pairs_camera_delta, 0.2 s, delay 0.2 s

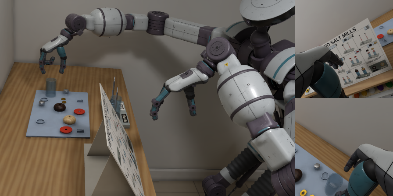R -449 -133 1771, -5 97 24, -92 5 -40, 40, tips 21 17 153, 22 99 154, 9 55 93. L 90 48 1263, -13 90 42, 94 -2 33, 119, tips 22 14 152, 30 -130 154, 6 -130 154. Base. Camera 809, 13 -90 -42

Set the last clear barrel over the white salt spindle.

R: position x=-7 y=+41 z=-4 rotation rx=+0.1 ry=+0.0 rz=+0.0 thumb thumb_x=+0 thumb_y=+0 thumb_z=+0 index index_x=+0 index_y=+0 index_z=+0 middle middle_x=+0 middle_y=+0 middle_z=+0 | L: position x=+0 y=+0 z=+0 | base forward=+0 left=+0 turn_left=+0.0
